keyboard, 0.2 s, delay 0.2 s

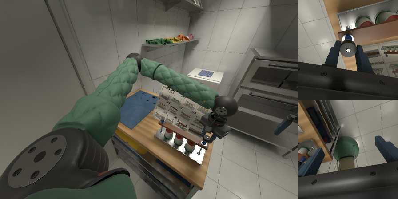R 564 342 218, 0 100 0, 74 0 -67, 110. L 298 460 314, 0 100 0, -46 0 89, 32. Base. Head 42 34. Camera 1541, 0 57 82, 100 1 0

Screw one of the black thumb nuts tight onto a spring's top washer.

L> s1 e5 x10
